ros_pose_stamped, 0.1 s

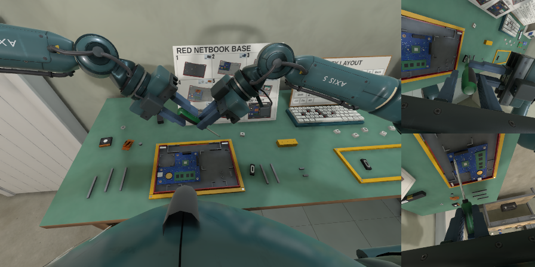R 408 -36 1011, 0 68 -74, -100 -1 0, 16. L 406 2 1034, 0 -71 -71, 0 -71 71, 36. Base. Head -5 48. Camera 108 -7 1298, 67 -6 -74, -9 -100 0
right_pose: {position: {x: 0.4083, y: -0.0356, z: 1.0106}, orientation: {x: -0.661, y: 0.656, z: 0.257, w: 0.257}}
right_gripper: {position: 0.0163}
left_pose: {position: {x: 0.4060, y: 0.0017, z: 1.0344}, orientation: {x: 0.924, y: 0.000, z: 0.001, w: 0.382}}
left_gripper: {position: 0.0362}
base: {forward: 0.0000, left: 0.0000, turn_left: 0.000}
head: {pan: -0.085, tilt: 0.837}

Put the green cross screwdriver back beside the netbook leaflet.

right_pose: {position: {x: 0.4078, y: -0.0354, z: 1.0108}, orientation: {x: -0.661, y: 0.656, z: 0.257, w: 0.257}}
right_gripper: {position: 0.0001}
left_pose: {position: {x: 0.4061, y: 0.0267, z: 1.0604}, orientation: {x: 0.924, y: 0.000, z: 0.001, w: 0.382}}
base: {forward: -0.0001, left: 0.0000, turn_left: 0.000}
